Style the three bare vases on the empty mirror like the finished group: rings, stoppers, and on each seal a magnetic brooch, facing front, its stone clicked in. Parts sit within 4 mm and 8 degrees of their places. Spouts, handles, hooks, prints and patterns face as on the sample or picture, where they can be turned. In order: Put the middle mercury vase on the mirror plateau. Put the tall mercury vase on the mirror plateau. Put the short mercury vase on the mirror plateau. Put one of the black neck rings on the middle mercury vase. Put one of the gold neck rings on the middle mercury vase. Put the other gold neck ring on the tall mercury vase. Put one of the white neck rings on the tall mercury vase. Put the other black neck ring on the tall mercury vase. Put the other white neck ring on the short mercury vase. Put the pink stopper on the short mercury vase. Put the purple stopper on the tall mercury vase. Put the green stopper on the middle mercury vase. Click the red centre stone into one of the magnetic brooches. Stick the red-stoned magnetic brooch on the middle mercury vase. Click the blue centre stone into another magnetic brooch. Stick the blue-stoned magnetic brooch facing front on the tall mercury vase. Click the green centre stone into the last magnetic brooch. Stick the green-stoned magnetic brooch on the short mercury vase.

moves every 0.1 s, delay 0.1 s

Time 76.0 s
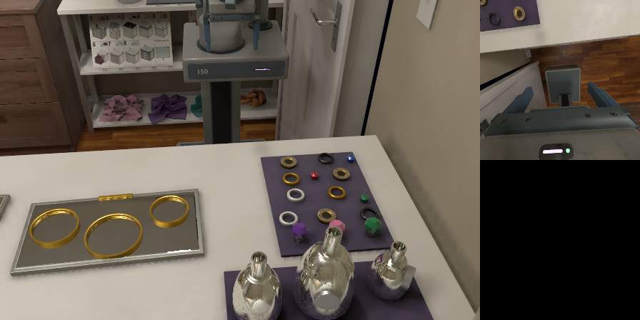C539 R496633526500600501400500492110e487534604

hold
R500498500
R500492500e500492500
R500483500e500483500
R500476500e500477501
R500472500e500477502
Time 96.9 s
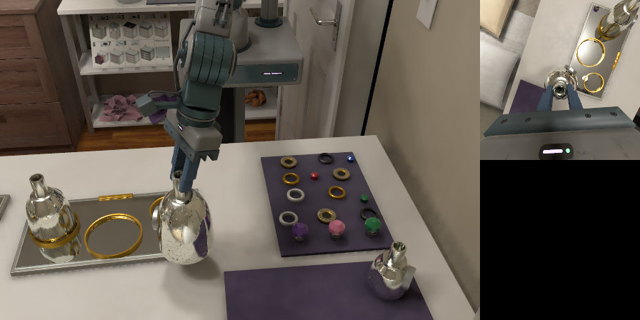C539 R470637401474596488454499589026e492542488

R464502513500520500500
R466502512500520501500
R467501512500520501500
R468502511500519500500
R470502512500519500500e487504496
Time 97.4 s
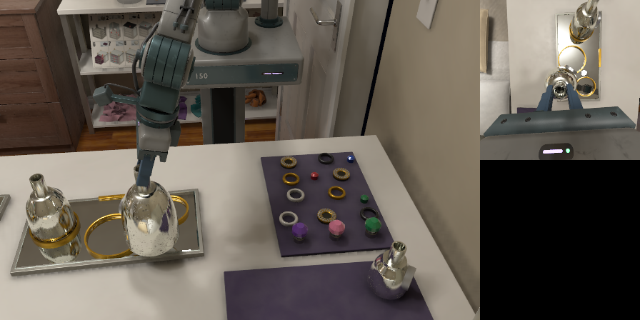C539 R452638407471596498488499599026e488544486

R471503511500520501500
R474502510500520500500
R476502509499520500500
R478502509500519500500
R480501508500519501500
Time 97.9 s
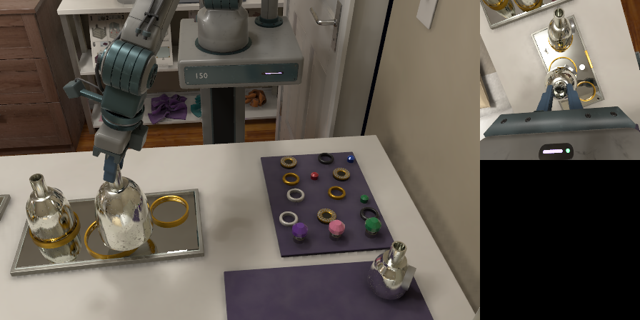C539 R439640412472596508523499597026e482548484

R483501507500520501500
R487501506500520500500
R490501505500519500500
R493501504500517500500
R495500503500515501500
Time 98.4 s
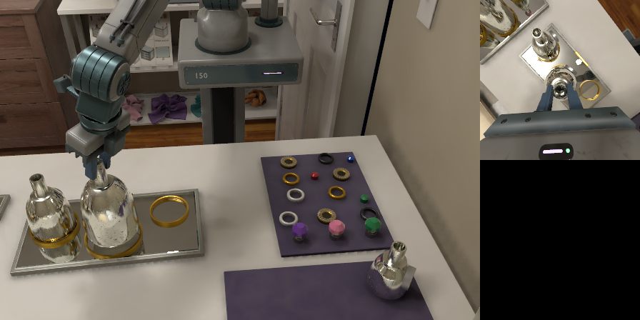C539 R432642415476596517555499583026e479553480

R498499502500511501500
R500499501500507500500
R500499500500504500500
hold
R500498500
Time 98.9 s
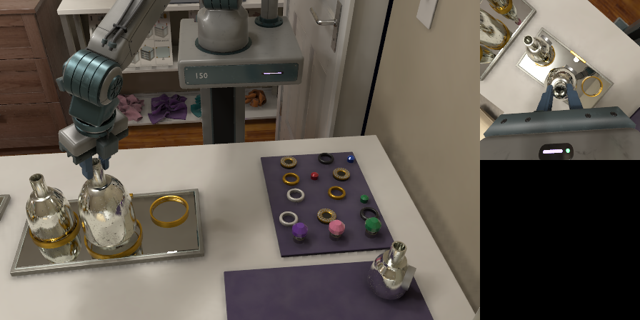C539 R431642415478595520565499576026e479555479

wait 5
R500498501
hold
hold
hold
R501503501
R501507502
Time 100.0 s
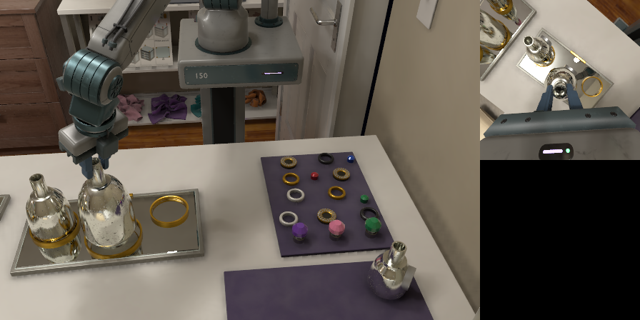C539 R431642415478595520565499576026e479555479

R501511502500500499500
R501511501
R500510500
R500507500
hold
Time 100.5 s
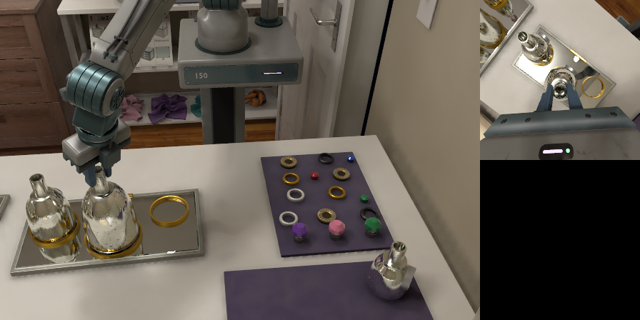C539 R432648416479596520565499576026e478557478

hold
R500498499
R500497498
R500498498
R500500499
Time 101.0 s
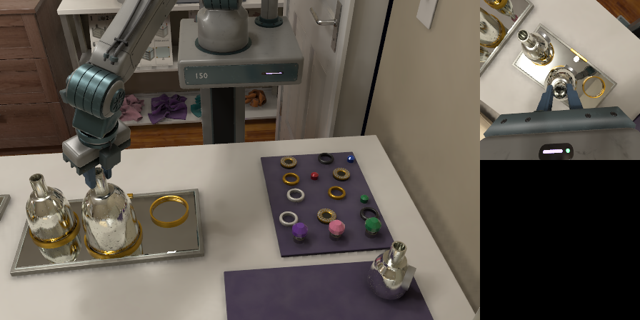C539 R432648415479596520565499576026e478558478

R501501500
hold
hold
hold
R500501500500499500526
hold
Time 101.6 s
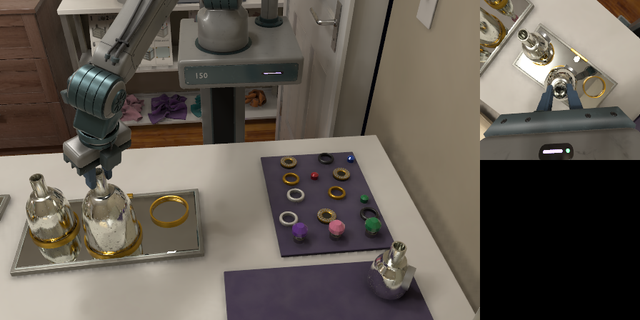C539 R432648415478596520565499576026e479558478

hold
hold
hold
hold
R500490500
R500481500
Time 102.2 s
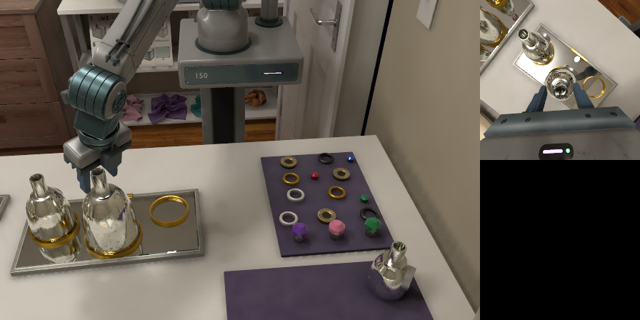C539 R432648415478596520564499577052e479557478

R502478500500495500500
R506483499500489501500
R515489498501484501500
R523494497501482502500
R532498495501481502500
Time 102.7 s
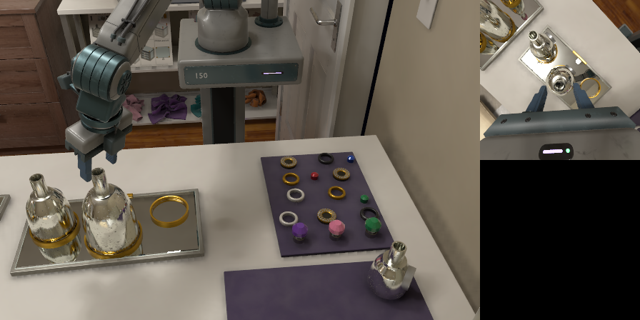C539 R434640415475595517554499584052e481552481

R537499494501481502500
R542500494501482502500
R544500493501482502500
R547501493501481503500
R550502492500481503500
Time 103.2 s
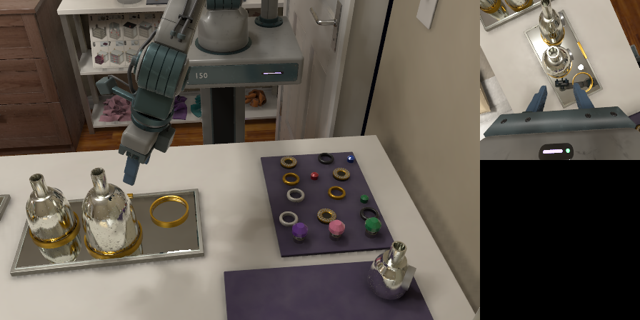C539 R456639411466594508519499598052e496546485

R552504492500481502500
R552504492500481502500
R552505492500481502500e520499505
R554505491499481501500
R554505491499481501500
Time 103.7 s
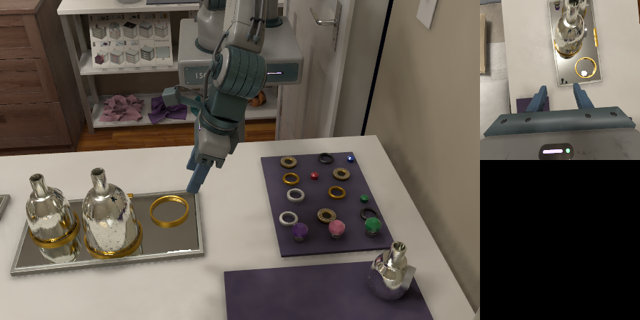C539 R483642407462592495485499599052e508545488

R554505491500481501500
R554506491500482502500
R554507490499482501500
R554508491499481501500
R553507491499481501500
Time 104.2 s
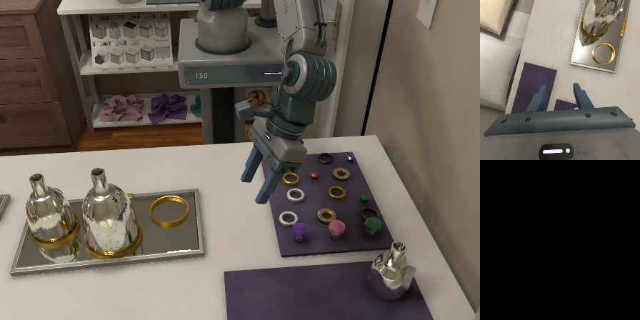C539 R511645402464591481453499588052e519549489

R553508491499481501500
R553508490499481500500
R552509491500481500500
R551509491500481500500
R550509491499481500500
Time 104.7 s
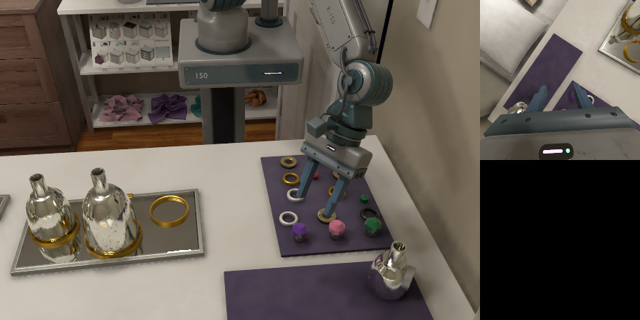C539 R536649398470591470428499570052e527554489

R550509491499481500500
R548510492500481500500
R546510492500481500500
R541509493500483499500
R534508494500486499500
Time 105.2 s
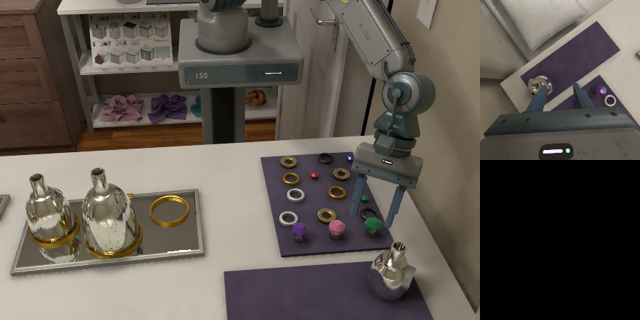C539 R564654393483591462408499538052e535567486

R523506495500490500500
R515504497500493500500
R507501499
R502500500499498499500
hold
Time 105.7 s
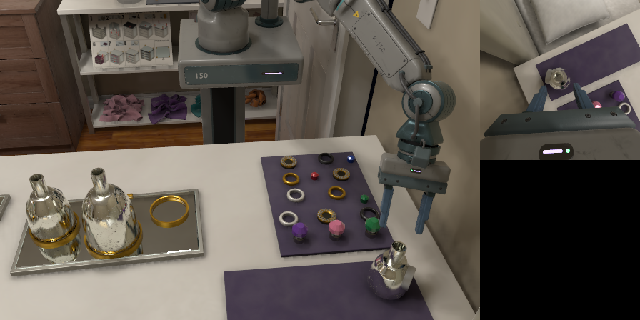C539 R573657391489591460403499525052e536571485

R499500500500500500500
hold
R500500500
hold
hold
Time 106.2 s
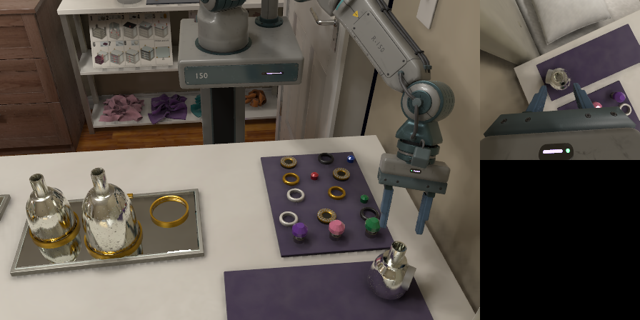C539 R573657391489591460403499525052e536571485

R499501497500502500500
R498502493500504500500
R497503489500507500500
R497504486500510500500
R497509485500510500500
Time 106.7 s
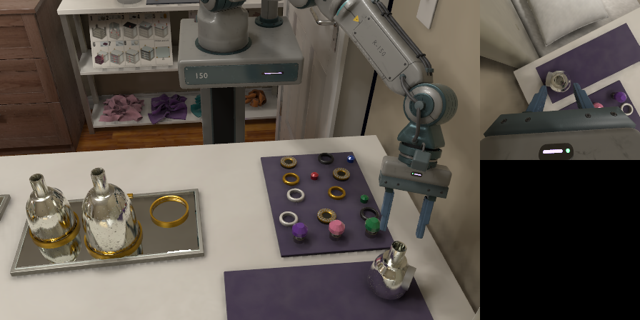C539 R573657388486591461405499532052e537579482

R497514487500508500500
R498518493500505500500
R499518498
R500514500
R501509500
